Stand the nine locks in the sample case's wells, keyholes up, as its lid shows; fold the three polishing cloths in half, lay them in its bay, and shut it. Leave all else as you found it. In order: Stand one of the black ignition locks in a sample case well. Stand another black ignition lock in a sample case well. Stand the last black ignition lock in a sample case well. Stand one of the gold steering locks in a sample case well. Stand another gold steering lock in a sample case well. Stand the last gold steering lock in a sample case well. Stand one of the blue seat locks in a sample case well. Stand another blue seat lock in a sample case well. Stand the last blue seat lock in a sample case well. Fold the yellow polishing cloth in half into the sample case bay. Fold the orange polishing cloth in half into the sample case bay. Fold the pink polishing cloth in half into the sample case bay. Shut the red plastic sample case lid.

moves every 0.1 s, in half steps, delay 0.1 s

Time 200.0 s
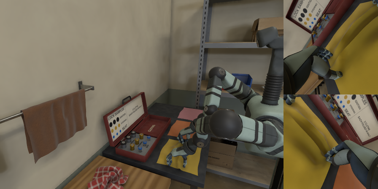C518 R562652471500600500410500543000t509536603i518541605m503556604r489543602e609549490 L542651427498600501590502457056t512497604i518429605m503427605r489427602e562562362

Lt501498500i500505500m500505500
L502504500i500505500m500505500r500505500
Li500505500m500505500r500505500
Li500505500m500505500r500505500
Li500505500m500505500r500505500
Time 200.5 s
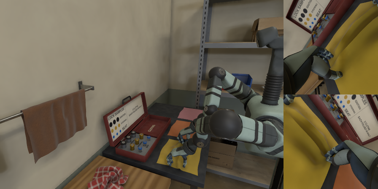C518 R562652471500600500410500543000t509536603i518541605m503556604r489543602e609549490 L542651427498600501590503457052t512497604i518435605m503430605r489433603e562562362

Li500505500m500505500r500506500
Li500505500m500505500r500506500
Li500505500m500505500r500506500
Li500505500m500506500r500506500
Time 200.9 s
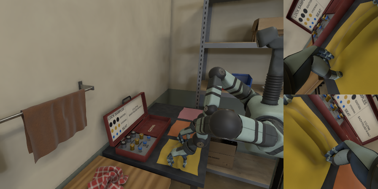C518 R562652471500600500410500543000t509536603i518541605m503556604r489543602e609549490 L542651427497600501590503457048t512497604i518440605m503433606r489440603e562562362

Li500505500r500506500
Li500505500m500503500r500506500
Li500506500m501501500r500506500
Li500506500r500506500
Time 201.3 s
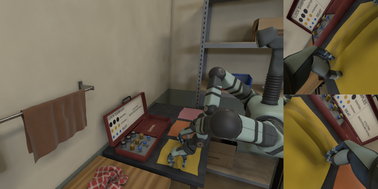C518 R562652471500600500410500543000t509536603i518541605m503556604r489543602e609549490 L542651427497600502590503457043t512496604i518446606m503434606r489447603e562562362

Li500506499r500506500
Lt500496500i500505499m500501499
Lt500492500i500506498m500503499r500497499
Lt501487500i499508498m500504499
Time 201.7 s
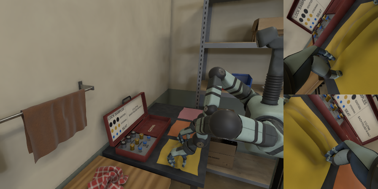C518 R562652471500600500410500543000t509536603i518541605m503556604r489543602e609549490 L542651427497600502590504458041t513495604i518448606m504435606r489454603e562562362

Lt501486499i499509497m500505499
Li499508498r500499500
Lt501488499i500505499m500504500r500502500
hold
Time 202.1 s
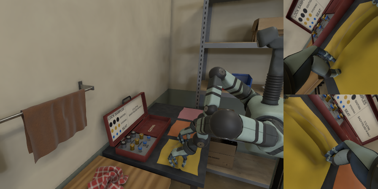C518 R562652471500600500410500543000t509536603i518541605m503556604r489543602e609549490 L543651427498600501590502457028t512489604i517456604m504440604r489450602e562562362

L500504502500500502500t501488499i500503499m500503500r500503500
Li500503500m500503500r500503500
L500504500t501488499
Lt501488499i500502500m500502500r500502500
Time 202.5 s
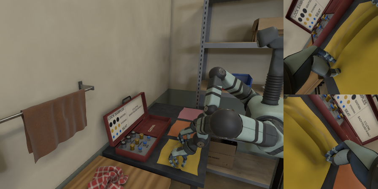C518 R562652471500600500410500543000t509536603i518541605m503556604r489543602e609550490 L543651427498600501590502457023t512488604i517460603m504443605r489453602e562562363

Lt501487499i500503500m500502500r500502500
Lm500503500r500503500
Lt501487498i500503499
Lt501487498i500504499m500503500r500503500
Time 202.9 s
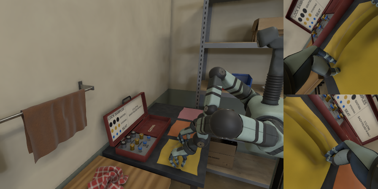C518 R562652471500600500410500543000t509536603i518541605m503556604r489543602e609550490 L543651427498600501590502457019t512485604i517462604m504446605r489456602e562562363

Lt501487498m500503500
Lt501488498r500502500
Lt501488498i499503498m500503499r500503500
Lt501487498m500503499
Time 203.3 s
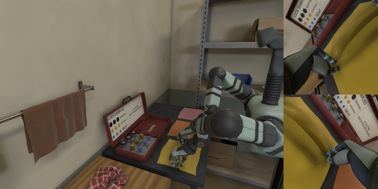C518 R562652471500600500410500543000t509536603i518541605m503556604r489543602e609550490 L543651427498600501590502457012t513482604i517465603m504449605r489458602e562562363

Lr501503500
Lm500502500
hold
Lt501486497i500502499r500501500
Lt502478494i500506497m500503499
Lt503469489i499511494m500505498
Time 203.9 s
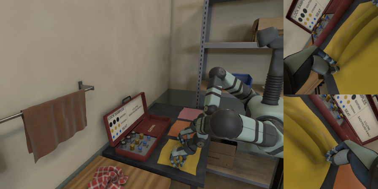C518 R562652471500600500410500543000t509536603i518541605m503556604r489543602e609549490 L543651427498600501590502457009t513481604i516466602m504452604r490461602e562562363

Lm500505498
Lt503472489m500504498
Lt503472489m500503499
Lt503472489m500504499
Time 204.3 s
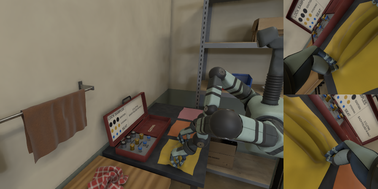C518 R562652471500600500410500543000t509536603i518541605m503556604r489543602e609549490 L543651427498600501590503457003t513476604i517465603m503456603r489462602e562562363

Lt503471489
hold
L502502500m501505498
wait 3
Lt503472488
hold
L502504500
R502498502 L502502500
R502492502 L502498500
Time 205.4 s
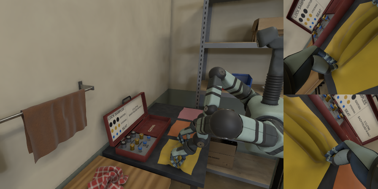C518 R562652471500600500410500543000t509536603i518541605m503556604r489543602e609549490 L543651427497600501590503457001t512474604i517463604m504457604r490462602e562562362

R502488500 L502492500
R502484500 L502484502
R502478500 L502478502t504474489
R504472501 L502472500
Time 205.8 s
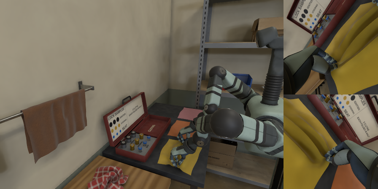C518 R562650471500600500410500543000t509536603i518541605m503557604r489543602e611548491 L542649427498600501590503457000t512473604i517463604m504457603r489461603e563561362

R504468501 L500466502
R504464501 L502464502
R502460500 L502460502
R502456500 L500456502
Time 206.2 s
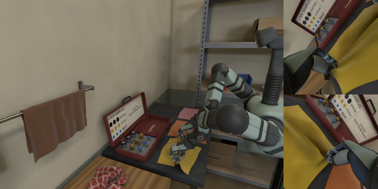C518 R562643471500600500410500543000t509536603i518541605m503557604r489543602e614543492 L542643427497600501590503457000t511472603i517462604m504457604r489461603e566557361

R502454502 L500454502
R502454502 L500452502e517488487
R502454500 L500452502
R502454500 L500454502
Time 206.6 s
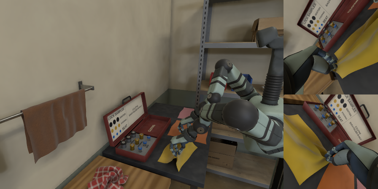C518 R562633471500600500410500543000t509536603i518541605m503557604r489543602e620538493 L542633428497600501590503457000t511472603i517462604m504457604r489461603e570553358

R504456501 L502456502
R504458501 L502458502
R502462500 L500460502
R502466500 L500466502
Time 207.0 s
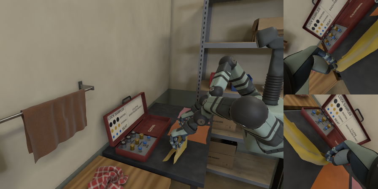C518 R562623471500600500410500543000t509536603i518541605m503557604r489543602e626534495 L541623428497600501590503457000t511472603i517462604m504457604r489461603e575549356

R502470502 L500470502
R502476502 L502474500
R502480500 L502480500
R502484500 L502486502
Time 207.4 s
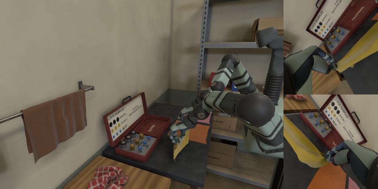C518 R562617471500600500410500543000t509536603i518541605m503557604r489543602e629531495 L541617428497600501590503457000t511472603i517462604m504457604r489461603e577547355

R502490500 L502488502
R502494500
hold
hold
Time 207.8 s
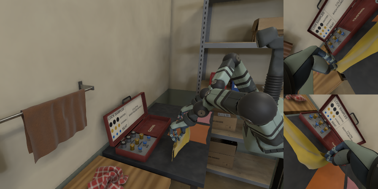C518 R562615471500600500410500543000t509537603i518541605m503557604r489543602e631530495 L541614428497600501590503457000t511472603i517462604m504457604r489461603e578546355

hold
hold
hold
hold
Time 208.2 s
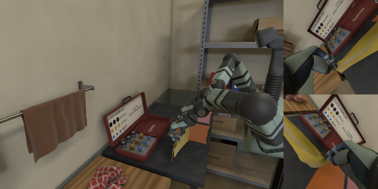C518 R562614471500600500410500543000t509536603i518541605m503557604r489543602e631530495 L541615428497600501590503457000t511472603i517462604m504457604r489461603e578546355

hold
hold
hold
hold
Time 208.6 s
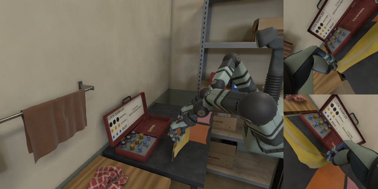C518 R562615471500600500410500543000t509536603i518541605m503557604r489543602e631530495 L541615428497600501590503457000t511472603i517462604m504457604r489461603e578546355

hold
B500499500
B501491500
R504498503 B503476500
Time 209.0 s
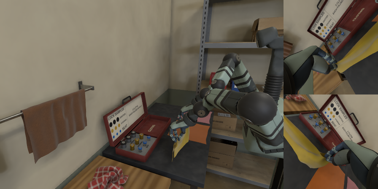C518 R562615471500600500410500543000t509537603i518541605m503557604r489543602e631530495 L541615428497600501590503457000t511472603i517462604m504457604r489461603e578546355

B504461499
B505452499
B505451499
L502498498 B505458499
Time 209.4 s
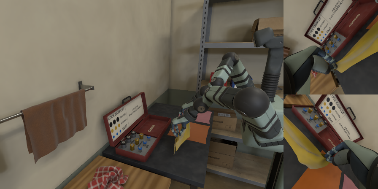C518 R567614486500600500410500543000t509537603i518541605m503557604r489543602e636530511 L546615443497600501590503457000t511472603i517462604m504457604r489461603e583545371

B503471499
B501487500
hold
hold
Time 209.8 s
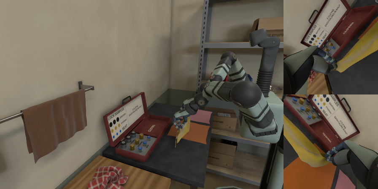C518 R572615500500600499410500544000t509537603i518541605m503557604r489543602e640530523 L551614457497600500590503457000t511472603i517462604m504457604r489461603e587546382

hold
hold
hold
hold
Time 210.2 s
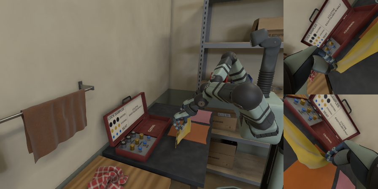C518 R571614498500600500410500543000t509537603i518541605m503557604r489543602e640530522 L550615455497600501590503457000t511472603i517462604m504457604r489461603e587546382

hold
hold
hold
hold
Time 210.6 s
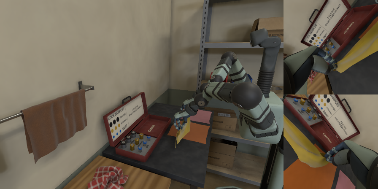C518 R572614499500600500410500544000t509537603i518541605m503557604r489543602e640530522 L550615455497600501590503457000t511472603i517462604m504457604r489461603e587546382

hold
hold
hold
hold
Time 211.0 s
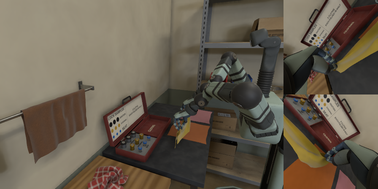C518 R572614499500600500410500544000t509537603i518541605m503557604r489543602e640530522 L550614455497600501590503457000t511472603i517462604m504457604r489461603e587546382

hold
hold
hold
hold
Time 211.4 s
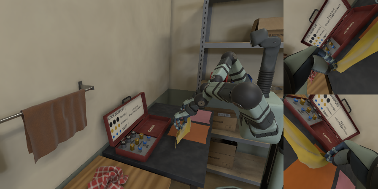C518 R572614499500600500410500544000t509537603i518541605m503557604r489543602e640530522 L550615455497600501590503457000t511472603i517462604m504457604r489461603e587546382

hold
hold
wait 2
R501498504 L501498504
R501500508 L501498508
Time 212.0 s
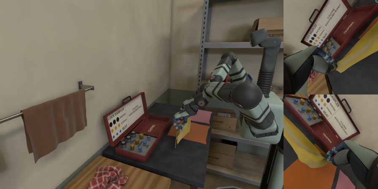C518 R572614499500600500410500543000t509537603i518541605m503557604r489543602e640530522 L550615455497600501590503457000t511472603i517462604m504457604r489461603e587546382

R500500512 L500498512
R499500516 L499500516
R498498522 L498500522
R497498528 L496498526
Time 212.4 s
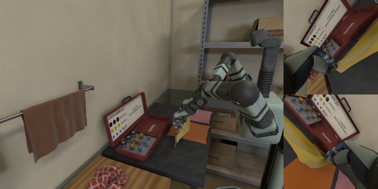C518 R571615502500600500410500544000t509537603i518541605m503557604r489543602e640531524 L549615458497600501590503457000t511472603i517462604m504457604r489461603e587545385

R495500532 L495498532
R494500535 L494500535500500498500
R494500537 L494500537
R494500537 L494498537
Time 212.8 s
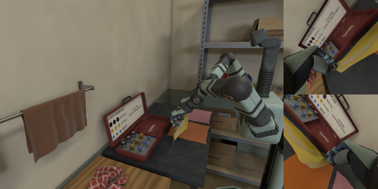C518 R569615509500600500410500544000t509537603i518541605m503557604r489543602e641531528 L548615465499600501590502457000t511472603i517462604m504457604r489461603e585543392

R494498537 L494500537498500500500
R493498539 L493500539
R493500539 L493500539
R490502537 L490500537
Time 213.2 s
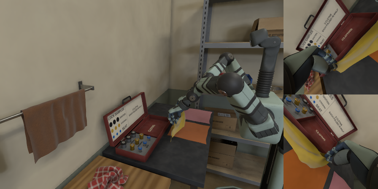C518 R567615517500600500410500544000t509537603i518541605m503557604r489543602e642532534 L546615474499600500590501457000t511472603i517462604m504457604r489461603e583541401

R486502534 L486500534
R482502531502498502500 L482502531
R479502529 L477504528
R475504526 L474506524
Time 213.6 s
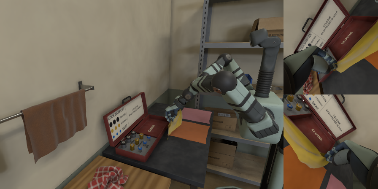C518 R563616525500600500410500543000t509537603i518541605m503557604r489543602e642534538 L542616482499600500590501457000t511472603i517462604m504457604r489461603e581541409

R472506524500502502500 L472506522502500502500
R470506519 L472506522
R471506517502500502500 L470506519
R470508519 L469508517502500502500
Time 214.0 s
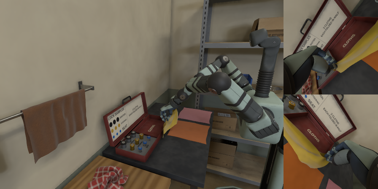C518 R556617530499600500410499543000t508537603i518540605m503557604r489543602e638537539 L535617487499600501590502457000t511472603i517462604m504457604r489461603e579543415

R470510519501500504500t507515493 L471508517
R471510517 L471510517502498502500
R473512518 L471512517501500504500
R473516518502500502500 L473518516e482524521
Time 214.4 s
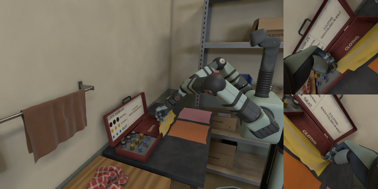C518 R549620534497600501410497543000t507543601i517535603m503557604r489543602e634540539 L528620491497600502590503457000t511472603i517462604m504457604r489461603e576546420

R475520516 L473520514e482526521
R476524512502500502500 L476522512502500502500e486524522
R478524512 L478524510e486524520
R478524512499500504500 L478526508501500504500
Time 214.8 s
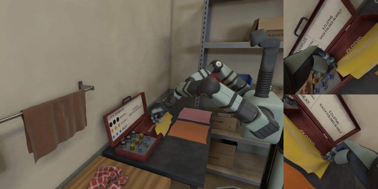C518 R543625538496600502410495543000t507543601i517535603m503557604r489543602e629545539 L522625495496600502590505457000t511472604i517462604m504457604r489461603e573550424

R478526512 L476526510
R478528510502500502500 L476528510
R478526510 L478526510502500502500
R478524512501500504500 L478526510501498504500
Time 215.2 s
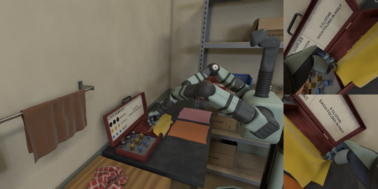C518 R538631540494600503410494543000t507544601i517535603m503557604r489543602e624550539 L516631497494600503590506457000t511471604i517462604m504457604r489461603e571555428

R478524512 L478524510501500504500
R478524512501500504500 L478522510
R480520509 L478520508502500502500
R485516507502498502500 L483518507501500504500
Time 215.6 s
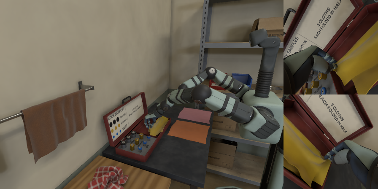C518 R532637543492600503410491543000t507544601i517535603m503557604r489543602e620556539 L511637500492600504590508457000t511471604i517462604m504456604r489461603e569560432

R489514506 L487512506
R491510507502500502500 L491510505
R493506505 L493506503
R497504504 L498504502
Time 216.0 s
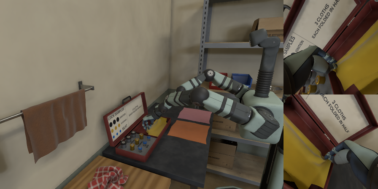C518 R529640544491599505410490543000t507544601i517535603m503557604r489543602e618560538 L507640501491599504590510457000t511471604i517462604m504456604r489461603e568564434

hold
hold
hold
R502498500 L500498500
L500500500502500502500
